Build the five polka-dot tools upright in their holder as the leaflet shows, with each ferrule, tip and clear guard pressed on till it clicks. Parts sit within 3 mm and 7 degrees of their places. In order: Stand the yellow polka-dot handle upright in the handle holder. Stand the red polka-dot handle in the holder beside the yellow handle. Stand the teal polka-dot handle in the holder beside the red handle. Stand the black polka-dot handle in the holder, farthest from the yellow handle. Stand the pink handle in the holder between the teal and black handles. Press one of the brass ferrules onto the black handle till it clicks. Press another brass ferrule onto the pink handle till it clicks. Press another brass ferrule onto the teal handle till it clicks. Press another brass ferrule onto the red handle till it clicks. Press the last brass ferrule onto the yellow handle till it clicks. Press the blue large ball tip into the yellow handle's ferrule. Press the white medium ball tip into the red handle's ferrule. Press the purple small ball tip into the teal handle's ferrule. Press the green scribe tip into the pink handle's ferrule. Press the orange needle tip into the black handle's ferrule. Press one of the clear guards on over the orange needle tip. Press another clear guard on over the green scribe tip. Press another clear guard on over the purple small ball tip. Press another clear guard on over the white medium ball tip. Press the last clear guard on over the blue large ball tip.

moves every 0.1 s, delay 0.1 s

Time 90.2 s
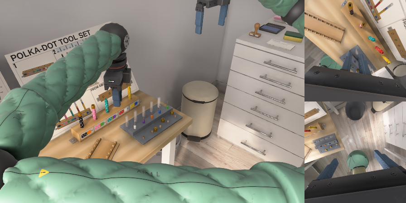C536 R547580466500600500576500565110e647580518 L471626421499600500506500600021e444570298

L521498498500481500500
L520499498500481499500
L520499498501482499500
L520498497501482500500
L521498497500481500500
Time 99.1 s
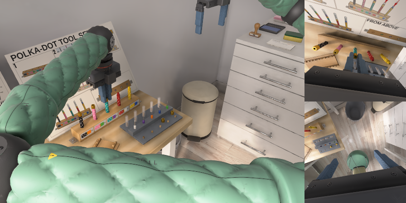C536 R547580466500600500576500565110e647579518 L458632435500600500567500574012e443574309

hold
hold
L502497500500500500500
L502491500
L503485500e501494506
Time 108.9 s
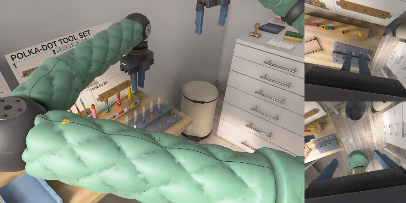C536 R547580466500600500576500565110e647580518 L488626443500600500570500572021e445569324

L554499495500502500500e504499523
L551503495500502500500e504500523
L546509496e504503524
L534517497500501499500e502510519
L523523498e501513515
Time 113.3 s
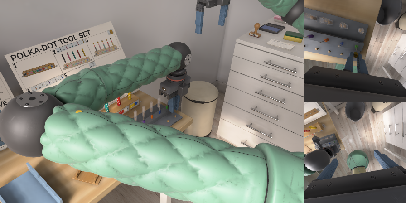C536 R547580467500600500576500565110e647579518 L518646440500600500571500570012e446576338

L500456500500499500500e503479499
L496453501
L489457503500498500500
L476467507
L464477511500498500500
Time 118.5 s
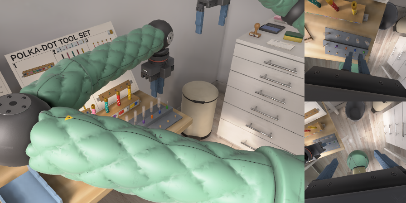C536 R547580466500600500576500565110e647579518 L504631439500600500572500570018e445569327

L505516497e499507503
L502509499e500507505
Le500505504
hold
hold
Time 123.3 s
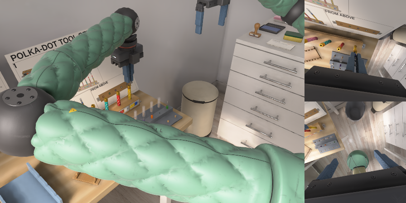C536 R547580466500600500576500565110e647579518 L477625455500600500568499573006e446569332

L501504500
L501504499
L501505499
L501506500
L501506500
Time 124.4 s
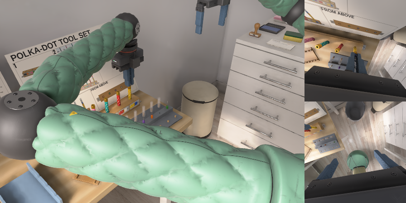C536 R547580466500600500576500565110e647580518 L477629455500600501568499573006e446571332

hold
L501502499
L501500500500500500514
L501499500500500500511
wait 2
L502497499
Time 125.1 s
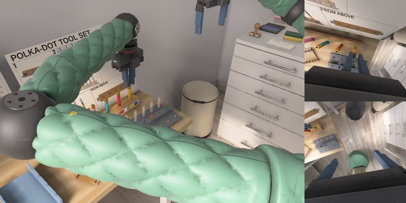C536 R547580467500600500576500565110e647580518 L477629455500600500568500573017e446571332

L501491499e501498504
L501483500e502494505
L501476500e502492504
L502473497e502492504
L503475489500501500500e500494495
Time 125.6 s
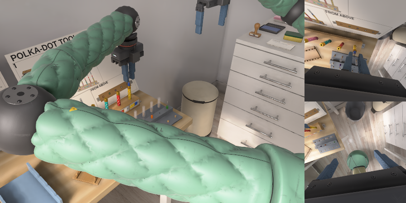C536 R547580467500600500576500565110e647579518 L477622455500600501568499573017e446568332

L505482479e498498486
L506490466500501500500e496500474
L508495456499502500500
L510498449
L511499449499502500500
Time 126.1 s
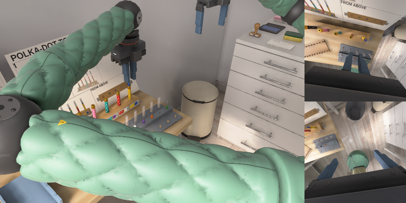C536 R547580466500600500576500565110e647579518 L480616440500600500570500571017e445565320

L510504451e498508462
L509510457500501499500e499509465
L507521468
L505530480
L504537489
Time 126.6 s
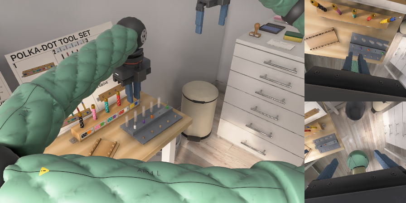C536 R547580466500600500576500565110e647579518 L484623418501600501571499570017e444569299

L502535497
L502526499
L501516500e499506505
L501507499
L501501500
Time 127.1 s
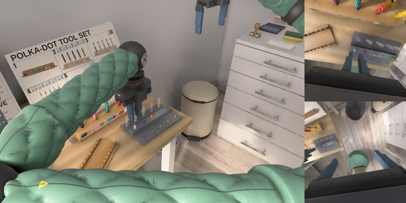C536 R547580466500600500576500565110e647580518 L484637417501600500571499570017e443576297

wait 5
L502498500
hold
hold
hold
L501505500499501501500
L501511500
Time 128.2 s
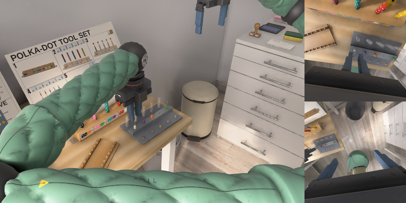C536 R547580466500600500576500565110e647579518 L484637417501600500571499570017e443576297

L501515500500501501500
L501515499
L501515499
L501513499
L501507500
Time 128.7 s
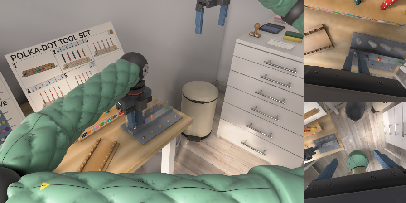C536 R547580466500600500576500565110e647579518 L484646417500600500572500569017e443579298

L501502500
hold
L501499500500500500482
hold
hold
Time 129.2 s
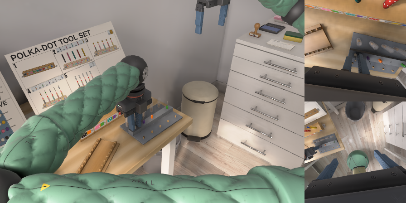C536 R547580466500600500576500565110e647579518 L484647417500600500572500569017e443580298

hold
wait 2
L501497500
L501491500
L502484500e500494503
L502480500e501490505
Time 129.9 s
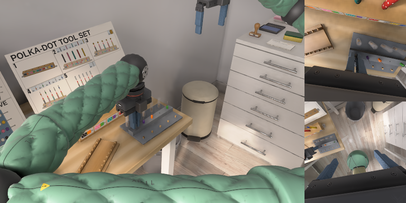C536 R547580466500600500576500565110e647579518 L484645417500600500572500569006e443580298

L501477500
L501468500500499500500
L501459501
L499455505499498500500
L495457512
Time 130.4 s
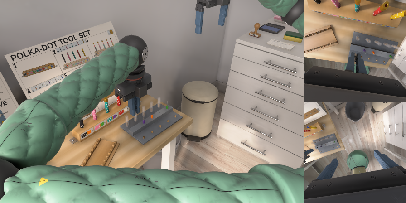C536 R547580466500600500576500565110e647580518 L484630417500600500571500570006e443574297

L489467524500498501500e501485525
L483478536500498501500e501487535
L478489544500498500500e501493542
L477496545500498500500
L479502539
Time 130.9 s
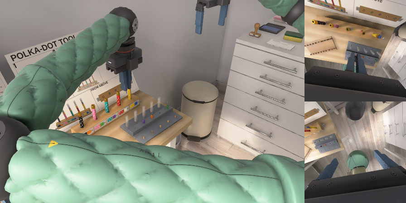C536 R547580467500600500576500565110e647580518 L475618433500600499569501572006e444567310

L482506531501499501500
L487510518
L493511508
L497507502
hold
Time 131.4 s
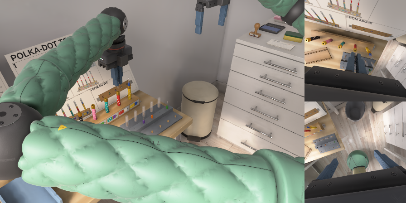C536 R547580466500600500576500565110e647579518 L468623445500600499568501573006e444569321

hold
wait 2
L501500500
L501502500
L501503500
L501503499
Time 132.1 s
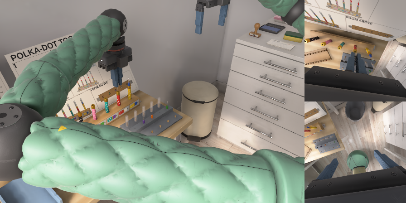C536 R547580466500600500576500565110e647579518 L468624445500600500568501573006e444570321

L501504499
L501504500e500502504
L501504500
L502503500
L502504500
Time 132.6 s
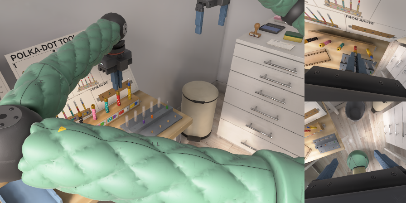C536 R547580466500600500576500565110e647579518 L467626445500600500568500573006e444570320

L501505500
L501506500
L501506499
L501507499
L501508499
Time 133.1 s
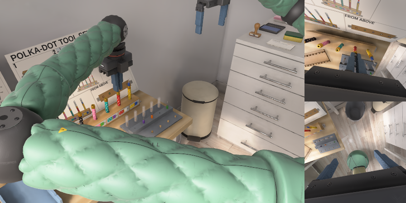C536 R547580466500600500576500565110e647579518 L468628445499600500568500573006e444571321

L501508500
hold
L501505499
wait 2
L501502500500500500500
L501499500500500500514
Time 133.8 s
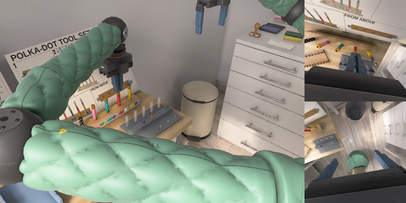C536 R547580466500600500576500565110e647580518 L468629445499600500568500573006e444572321

L501499500500500500511
hold
hold
L502496499
L502490500
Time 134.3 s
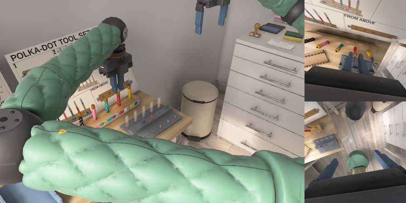C536 R547580466500600500576500565110e647579518 L468629445500600500568500573017e444572321

L502483500
L502475500500501500500e502491506
L503472498e502490504
L511475491500501500500e501493499
L520483483500502500500e500497494
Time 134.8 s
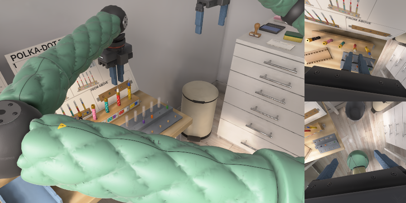C536 R547580466500600500576500565110e647579518 L468619444500600500569500573017e445568320

L529490474e500498489
L535496468500502500500e499501484
L538502466500502500500e498505482
L537507468500502499500e499506487
L529520475e498511490
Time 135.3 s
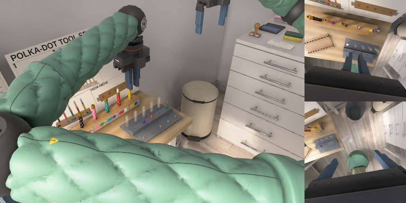C536 R547580466500600500576500565110e647579518 L484617430499600501571500570017e444566311

L519530484e498514497
L511537491499500500500
L505536497
L502529499
L501519499
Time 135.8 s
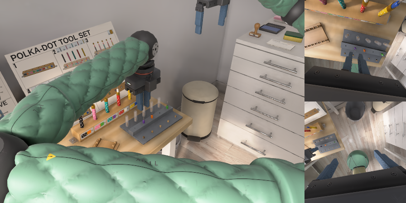C536 R547580467500600500576500565110e647580518 L491634424500600500572500570017e443572307

L501507500
hold
hold
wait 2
L502505500
L502511500
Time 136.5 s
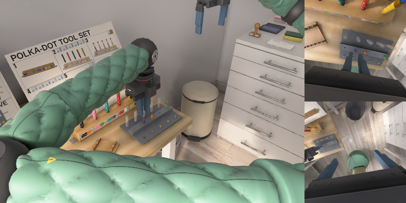C536 R547580466500600500576500565110e647580518 L491637424500600500572500570017e443575307

L502515500500501500500
L501515500e499506504
L501515499
L501512499
L501507500
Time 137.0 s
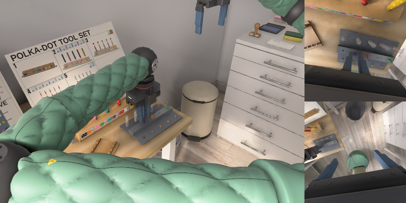C536 R547580466500600500576500565110e647579518 L491645424500600500572500569017e443578308

L501502500
hold
L502499500500500500482
hold
hold
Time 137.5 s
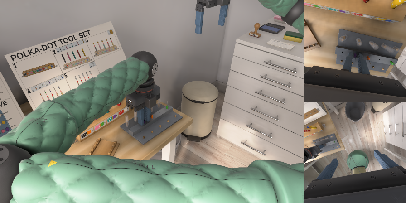C536 R547580466500600500576500565110e647579518 L491647424500600500572500569017e442579308

hold
L501498500
hold
L501497500
L501491500
L501484500
L501479500
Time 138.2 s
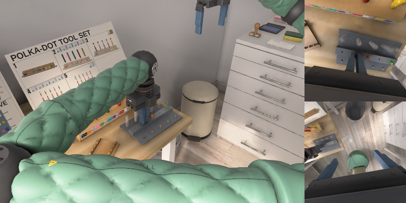C536 R547580466500600500576500565110e647579518 L491646424500600500572500569006e442579308

L501476500
L501468499500499500500e501489501
L500458500500498500500e502484502
L496454502e502483502
L488458504500498500500e502486502
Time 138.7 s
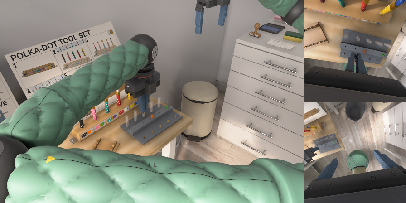C536 R547580466500600500576500565110e647579518 L491632424500600500571500570006e443572307

L473468509e501492502
L460479513500498500500e501496506
L452491515499498500500
L451497516500498501500
L455502515
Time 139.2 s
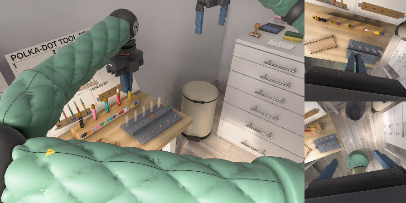C536 R547580466500600500576500565110e647580518 L475618429501600500569500572006e444568307

L464506512
L478510508e499506509
L490510505e500503510
L497506502
hold
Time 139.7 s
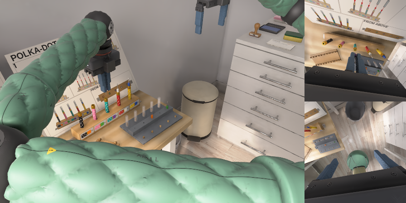C536 R547580466500600500576500565110e647579518 L459622435500600500568500573006e444570309

hold
hold
L501499500
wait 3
L502499500
L502501499
L501503499
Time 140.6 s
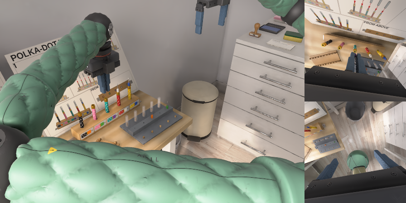C536 R547580466500600500576500565110e647580518 L458623435500600500568500573006e444570309

L501504499
L501504500
L502504500
L502504500
L501504500
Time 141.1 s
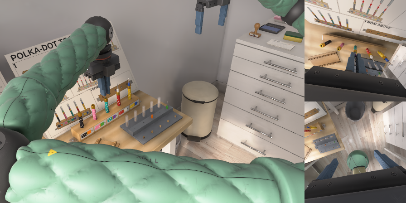C536 R547580466500600500576500565110e647580518 L458626435500600500568500573006e443571309

L501503500
L501504500
L502506500
L502506500
L501506500
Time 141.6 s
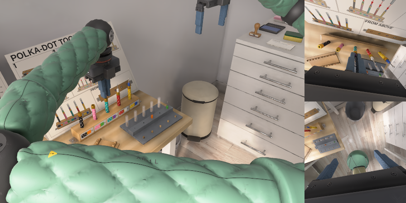C536 R547580466500600500576500565110e647580518 L458628435500600500568500573006e443573309

L501507499
L501508499
hold
hold
L502501500
L502499500500499500515
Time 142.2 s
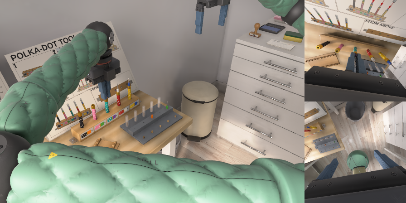C536 R547580466500600500576500565110e647580518 L458629435500600500568500573006e443573309

L501498500500499500511
hold
hold
L502496499
L502490500
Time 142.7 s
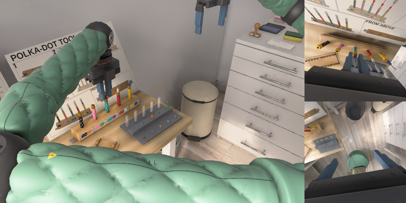C536 R547580466500600500576500565110e647580518 L458629435500600500568500574017e443573309

L502483500
L502475500500501500500e501491506
L504472500e502488508
L514475502
L526483505
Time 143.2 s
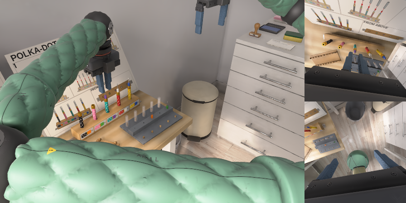C536 R547580466500600500576500565110e647579518 L459620435500600500568500573017e444569309

L540490508500501500500
L549495510500502500500
L555498510500502500500e502497528
L555499510e503495529
L556499511500502500500e504494532
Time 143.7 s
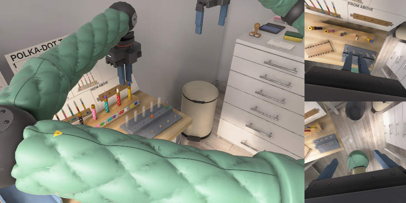C536 R547580467500600500576500565110e647580518 L478616438500600500570500572017e445566317

L555499510e505496534
L552502510e505498533
L549508509500501500500e506501535
L537519507e504507528
L526528504
